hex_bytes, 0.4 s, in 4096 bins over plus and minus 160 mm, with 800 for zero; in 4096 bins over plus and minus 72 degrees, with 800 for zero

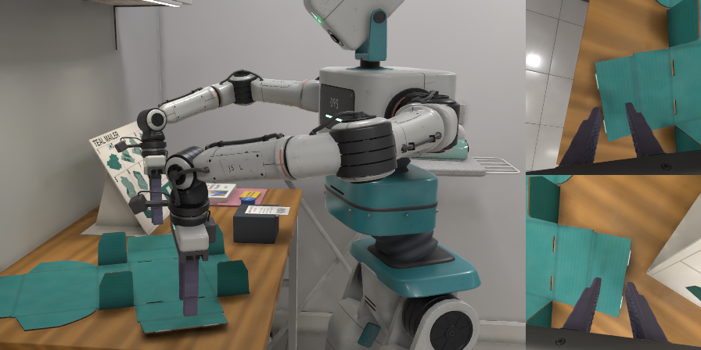R -278 456 1543, 5 98 -19, -26 19 95, 39. L -136 457 1030, -5 98 18, -26 -19 95, 39. Base. Camera 519, 0 21 98, 100 0 0

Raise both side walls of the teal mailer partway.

7FC8209CD8147FB7FFB108047E39CA7E7805802B21800800800
